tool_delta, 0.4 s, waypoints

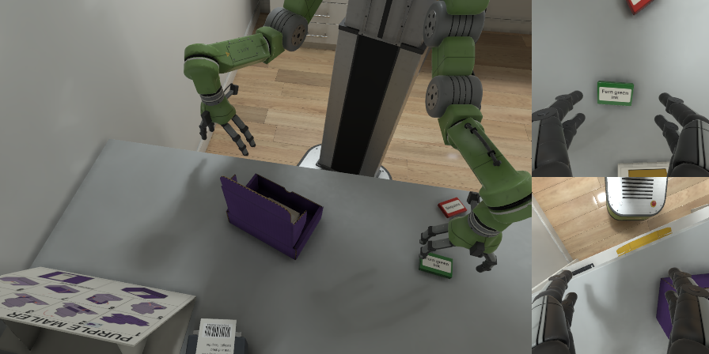R -137 748 655, 12 99 -7, 84 -14 -53, 126, tips 19 -75 146, 18 76 146, -18 76 146, -18 -75 146. L 402 766 307, 0 100 0, 96 0 -27, 107, tips 18 62 147, 18 -61 147, -18 -61 147, -18 61 147. Base. Camera 1643, -3 82 57, 100 3 0

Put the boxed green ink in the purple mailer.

R500500500t500500500i500500500m500500500 L500496515500500503495t500496500i500501500m500501500r500499500 B500500500
